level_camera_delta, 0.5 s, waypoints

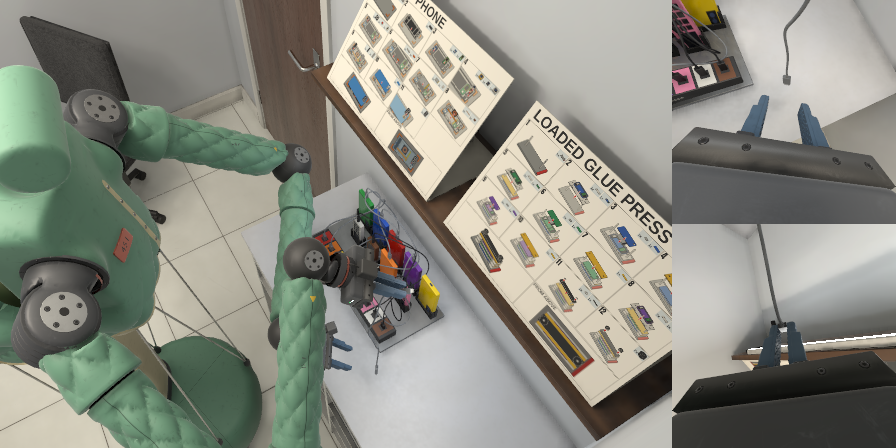R 98 1046 514, 86 50 -5, 6 0 100, 11. L -13 1465 522, 70 71 -4, -6 0 -100, 42. Base. Camera 1625, -2 84 54, 100 3 0

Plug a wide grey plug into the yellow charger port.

R500500499500500500489 L575562492478507498500 B500500500
